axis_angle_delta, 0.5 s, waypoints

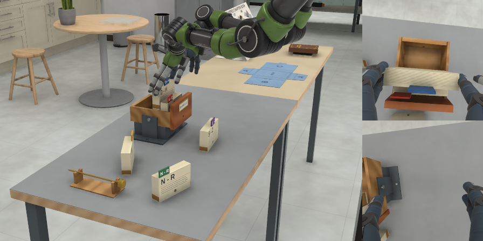R 592 -402 163, 24 -5 -97, -19 -98 0, 126, tips 0 -79 144, 12 77 145, -12 78 144. L 627 -205 183, 38 -7 -92, -17 -99 1, 120, tips 0 69 146, 12 -68 147, -12 -68 147. Base. Camera 167 1325 691, 23 -90 -37, -97 -25 0

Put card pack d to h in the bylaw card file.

right position: 0.0 0.0 0.0; thumb: 0.0 0.0 0.0; index: 0.0 0.0 0.0; middle: 0.0 0.0 0.0
left position: -0.9 0.1 -4.5; rotation: -0.68 -0.73 -0.05 0.1; gripper: 10.5; thumb: 0.0 -1.8 0.4; index: 0.0 1.6 0.4; middle: 0.0 1.8 0.4
